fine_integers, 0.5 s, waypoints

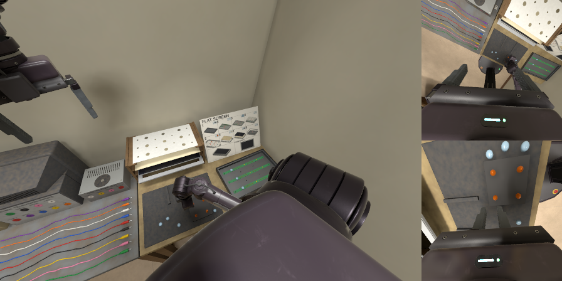R 384 -151 67, 8 -6 -99, -91 40 -10, 25. L 512 24 604, 0 0 -100, 0 -100 0, 110. Base. Head -43 47. Camera 114 -56 806, 50 -46 -73, -68 -73 0
38368,-15076,6703,-17027,25959,-1536,2465,51190,2420,60358,-31392,3,23,11000,0,0,0,-7476,8210

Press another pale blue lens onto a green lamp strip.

40819,307,4906,-17508,26043,-100,2465,51197,2556,60353,-31407,2,17,11000,-5,5,1,-7462,8209
